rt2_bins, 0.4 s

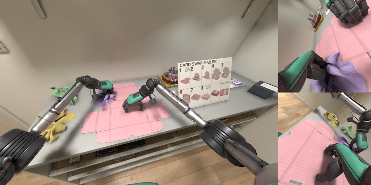R 520 -19 16, 2 1 -100, 1 100 1, 78, tips 15 -1 124, 21 92 125, 4 92 124, -12 94 122, -28 93 108. L 688 155 24, 34 10 -94, -42 91 -6, 0, tips 14 -45 122, 21 -55 127, 2 -51 124, -13 -47 122, -27 -49 109. Base. Head -6 33. Camera 147 -9 489, 75 -9 -66, -10 -99 1

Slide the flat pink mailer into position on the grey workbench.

0 128 128 128 128 128 128 44 128 128 128 128 128 128 128 129 128 128 128 128 128 128 128 130 128 127 128 128 128 255 128 128 128 127 129 128 128 129 128 128 128 128 128 128 128 128 128 128 128 128
